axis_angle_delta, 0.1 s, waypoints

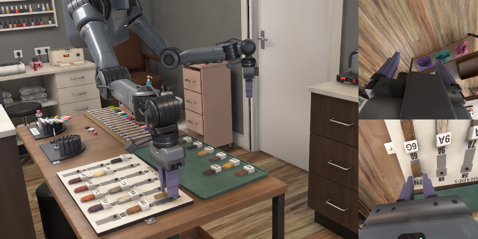R 389 -751 41, 0 0 -100, -60 80 0, 25. L 613 183 56, 0 0 -100, 0 -100 0, 94. Base. Camera 573 -1651 511, -15 94 -30, 99 14 -7

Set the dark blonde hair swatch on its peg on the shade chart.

right position: 0.0 0.0 -1.0; gripper: 0.1
left position: 0.0 0.0 0.1
base: 0.0 0.0 0.0
